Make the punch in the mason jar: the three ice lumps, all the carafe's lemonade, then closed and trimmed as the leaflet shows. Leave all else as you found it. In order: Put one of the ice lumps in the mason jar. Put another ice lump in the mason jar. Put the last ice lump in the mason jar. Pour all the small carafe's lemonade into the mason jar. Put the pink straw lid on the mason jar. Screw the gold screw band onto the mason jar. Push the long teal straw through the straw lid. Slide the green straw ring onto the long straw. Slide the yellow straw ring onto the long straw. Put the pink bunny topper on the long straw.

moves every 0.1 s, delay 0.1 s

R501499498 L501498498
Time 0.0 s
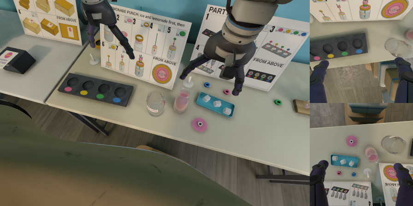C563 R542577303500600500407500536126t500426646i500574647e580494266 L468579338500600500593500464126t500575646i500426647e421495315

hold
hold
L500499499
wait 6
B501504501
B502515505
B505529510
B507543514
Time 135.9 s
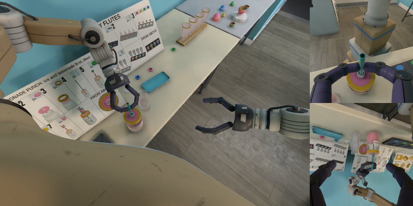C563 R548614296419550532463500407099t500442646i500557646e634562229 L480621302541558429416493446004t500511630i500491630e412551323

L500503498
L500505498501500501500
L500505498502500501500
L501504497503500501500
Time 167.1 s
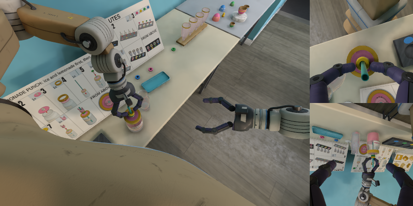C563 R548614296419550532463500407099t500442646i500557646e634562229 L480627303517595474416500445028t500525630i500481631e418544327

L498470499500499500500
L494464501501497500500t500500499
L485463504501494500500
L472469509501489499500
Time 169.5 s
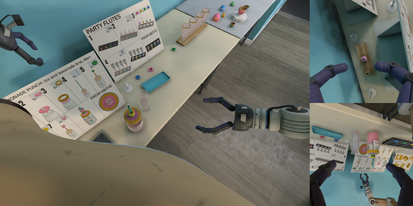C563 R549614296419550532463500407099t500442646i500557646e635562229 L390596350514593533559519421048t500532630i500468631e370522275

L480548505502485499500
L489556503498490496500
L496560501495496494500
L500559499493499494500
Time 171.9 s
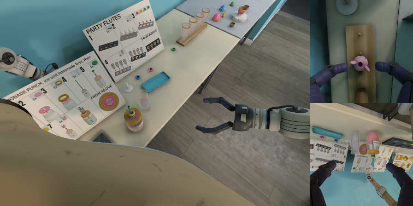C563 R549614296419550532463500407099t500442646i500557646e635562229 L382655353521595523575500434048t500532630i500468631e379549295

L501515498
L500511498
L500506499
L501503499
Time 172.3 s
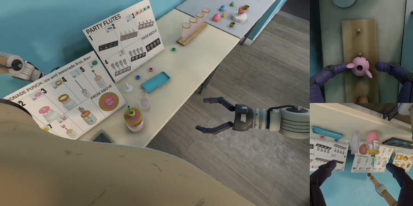C563 R549614296419550532463500407099t500442646i500557646e635562229 L382662352521595523575500434048t500532630i500468631e382555297

hold
hold
hold
Lt500496500i500504500
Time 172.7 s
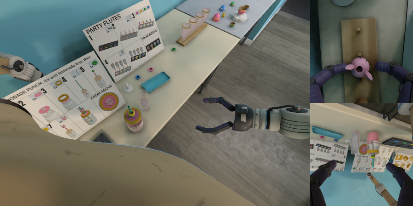C563 R549614296419550532463500407099t500442646i500557646e635562229 L382663353521595523575500434048t500532630i500468631e383556297

hold
hold
Lt500494500i500506500
hold
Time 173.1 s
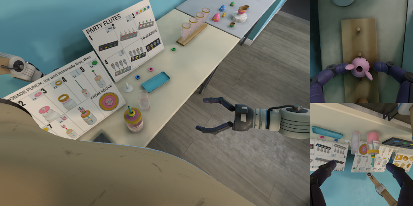C563 R549614296419550532463500407099t500442646i500557646e635562229 L382663353521595523575500434040t500528630i500472631e383556297

Li500506500
Lt500498500i500506500
Lt500498500i500506500
Lt500502500i500502499
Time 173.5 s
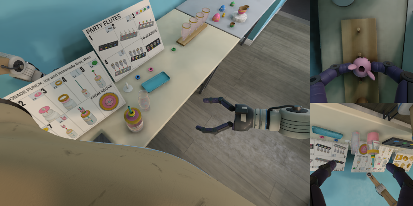C563 R549614296419550532463500407099t500442646i500557646e635562229 L382663353521595523575500434029t500524630i500478631e383556297

Lt500500498i500504497
Lt500498498i500506497
Li500504497
Lt500495499i500506499
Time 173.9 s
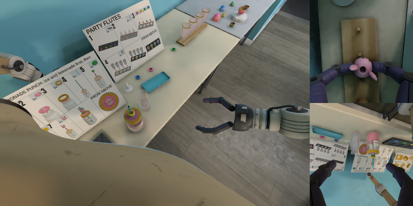C563 R549614296419550532463500407099t500442646i500557646e635562229 L382663353521595523575500434028t500525629i500480630e383556297

hold
hold
Li500506498
Li500507497
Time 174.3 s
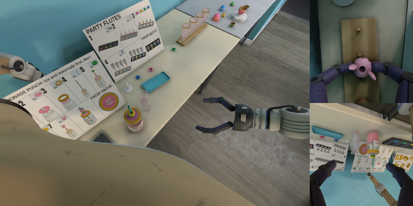C563 R549614296419550532463500407099t500442646i500557646e635562229 L382663353521595523575500434027t500524630i500480631e383556297

hold
L500496498
L500494498
L500491499
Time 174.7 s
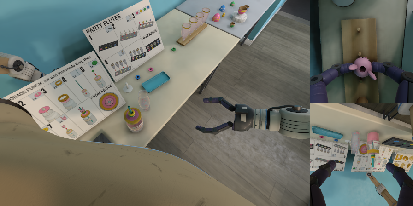C563 R549614296419550532463500407099t500442646i500557646e635562229 L382662352521595523575500434027t500524630i500480631e382556297

L501486499
L501480499
L502473501500503501500
L505465503500507501500
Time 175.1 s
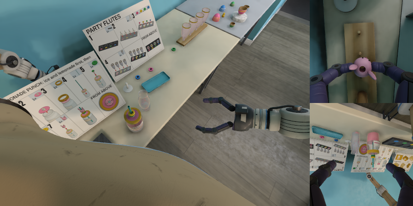C563 R549614296419550532464500407099t500442646i500557646e635562229 L382656352520595523575500433027t500524630i500480631e380552296

L510457507500514503500
L514451512500520504500
L518448515500525505500
L522445516500529505500
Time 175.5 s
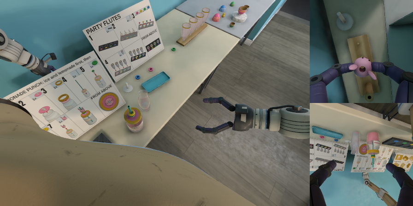C563 R549614296419550532463500407099t500442646i500557646e635562229 L386638357520596519558504418027t500524630i500480631e378544295

L525446514500530505500
L528448511499530504500e519489526
L531453507498528503500e521482527
L531459504497524502500e521474525
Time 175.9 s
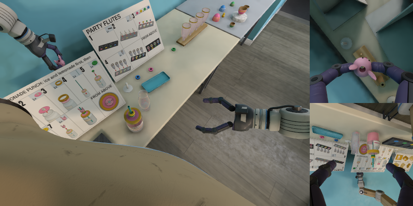C563 R549614296419550532463500407099t500442646i500557646e635562229 L396617362520597511518507402027t500524630i500480631e382540302

Re500501501 L529464501497521501500e521469521
L531463498497520500500e522465518
L538459495496521499500e526461518
L542460491495521498500e528463516
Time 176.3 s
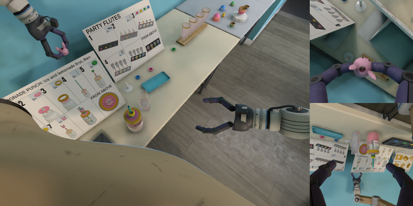C563 R549614296419550532463500407099t500442646i500557646e635562229 L410602363521598500487503401027t500524630i500480631e390527309

L545463488495519497500e528467513
L547469483495518495500e524474509
L550473479495518494500e522477507
L549479475496517494500e517479503
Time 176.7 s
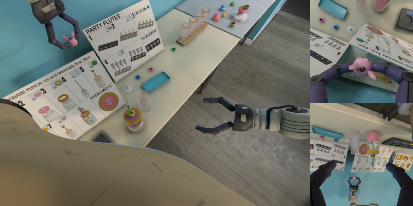C563 R548614296419550532464500407099t500442646i500557646e635562229 L428587357524596487459498409027t500524630i500480631e399513314

L549486471496516495500e512484501
L548494466497516495500e506494501
L547502462499516495500e503502503
L544511459500515497500
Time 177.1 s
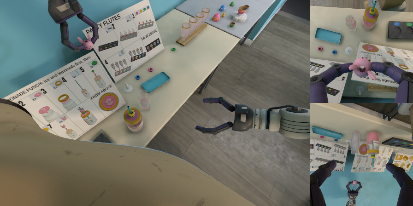C563 R548614296419550532464500407099t500442646i500557646e634562229 L449583345525594477439497421027t500524630i500480631e403507314

L539517459501513498500
L534524458501512498500
L530530457502511499500
L526532458502509500500
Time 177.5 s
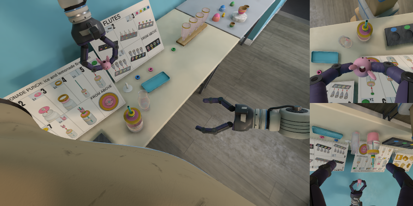C563 R548614296419550532464500407099t500442646i500557646e634562229 L464592328521594473425498434027t500524630i500480631e404510316

L524531460502508500500
L520528467502507499500
L515524474502505499500
L509516484501502499500
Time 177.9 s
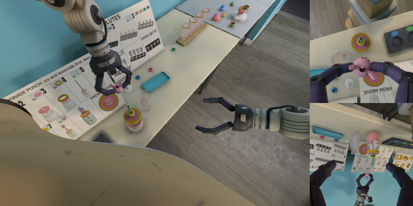C563 R548614296419550532463500407099t500442646i500557646e634562229 L472605313517595474417499444027t500524630i500480631e410516321

L505510491
L502505497
hold
L500499499
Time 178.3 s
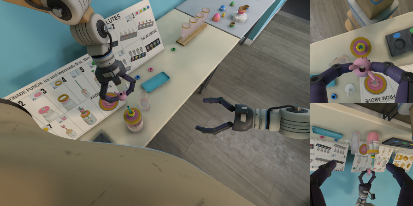C563 R548614296419550532463500407099t500442646i500557646e634562229 L474609310517595474417500445027t500524630i500480631e413519324

hold
hold
hold
hold
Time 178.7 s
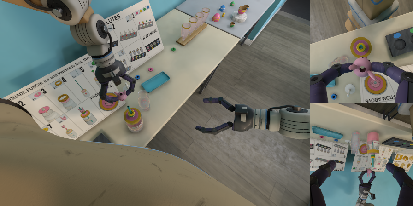C563 R548614296419550532463500407099t500442646i500557646e634562229 L475609310517595474417500445027t500524630i500480631e413519324

L499500499
hold
hold
hold
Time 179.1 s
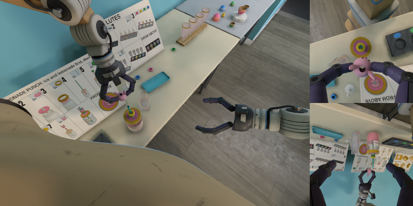C563 R548614296419550532463500407099t500442646i500557646e634562229 L474609310517595474417500444027t500524630i500480631e413519324

L501499497
L503499495
L506499490
L508500486
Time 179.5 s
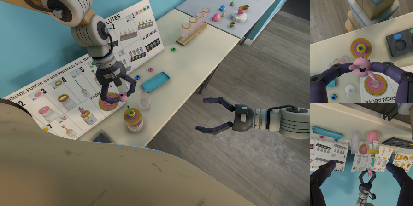C563 R548614296419550532463500407099t500442646i500557646e634562229 L475610309517595474417500444027t500524630i500480631e413519324

L509502485
L509503486
L507504490
L504505493
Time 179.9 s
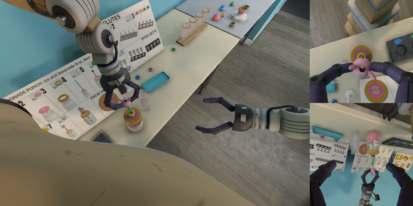C563 R548614296419550532463500407099t500442646i500557646e634562229 L479611304517595475417500445027t500524630i500480631e418520325

L501507496
L500509498
L500511499e506505502
L500513500
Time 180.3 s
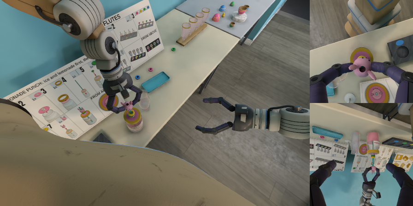C563 R548614296419550532463500407099t500442646i500557646e634562229 L480615302517595474417500445027t500524630i500480631e420523327

L500516500
L500518499
L500517499
L499514499
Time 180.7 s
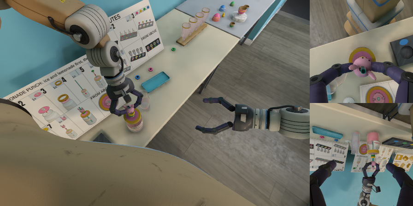C563 R548614296419550532463500407099t500442646i500557646e634562229 L480622303517595474417500445027t500524630i500480631e422527328

L499510499
L499505499
L500501499
hold
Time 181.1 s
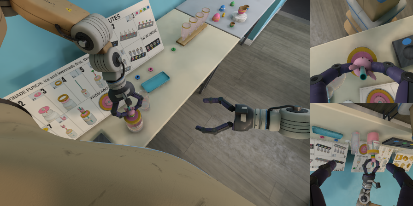C563 R548614296419550532463500407099t500442646i500557646e634562229 L480626303517595474417500445027t500524630i500480631e423530328

hold
hold
Lt500498499i500503498
L499498499t500500499i500501500
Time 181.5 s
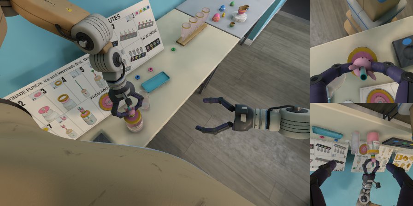C563 R548614296419550532463500407099t500442646i500557646e634562229 L480626303517595474417500445027t500524630i500480631e423530328

Lt500502500i500498500
L499498499t500504500i500496500
L500495499t500509501i500488500
L500490499t500509502
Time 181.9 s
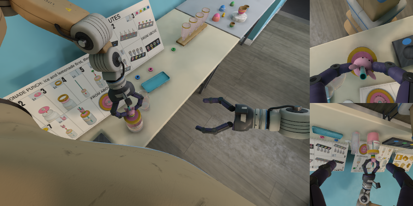C563 R548614296419550532463500407099t500442646i500557646e634562229 L480626303517595474417500444033t500527630i500477631e422530328

L499481499t500505501
L499474499500501500500i500497499
L498469502t500499499
L496467506e492476493
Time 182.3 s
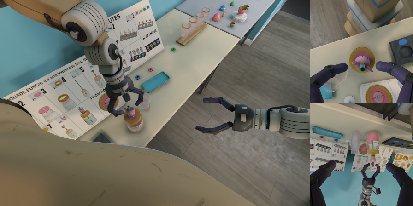C563 R548614296419550532464500407099t500442646i500557646e634562229 L480619303517595474417500445050t500534631i500468631e421526327

L491470512t500499499
L487475518
L484480522
L483485523
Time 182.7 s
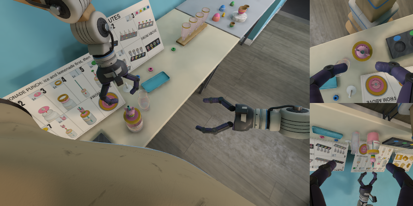C563 R548614296419550532464500407099t500442646i500557646e634562229 L476606309517595474416500445048t500533630i500468630e415517324

L485488520
L490491515
L495495507
L498498502
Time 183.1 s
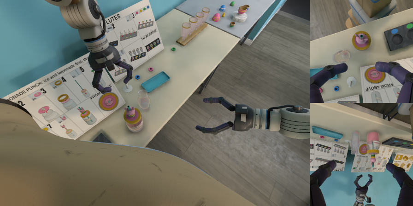C563 R548614296419550532463500407099t500442646i500557646e635562229 L471601317517595474416500445048t500533630i500468630e409515321

hold
hold
hold
hold
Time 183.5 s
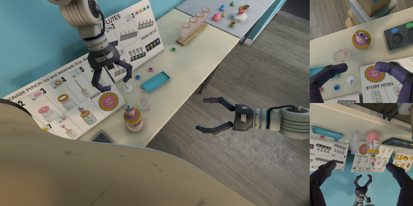C563 R548614296419550532463500407099t500442646i500557646e634562229 L471601317517595474416500445048t500533630i500468630e409515321

hold
hold
hold
hold
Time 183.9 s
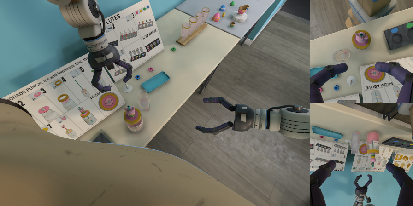C563 R548614296419550532463500407099t500442646i500557646e634562229 L471601317517595474416500445048t500533630i500468630e409515321

hold
hold
hold
hold
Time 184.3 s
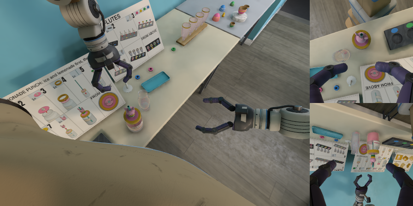C563 R548614296419550532463500407099t500442646i500557646e634562229 L471601317517595474416500445048t500533630i500468630e409515321

hold
hold
hold
hold
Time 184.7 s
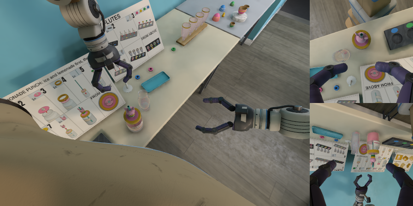C563 R548614296419550532463500407099t500442646i500557646e634562229 L471601317517595474416500445048t500533630i500468630e409515321

done
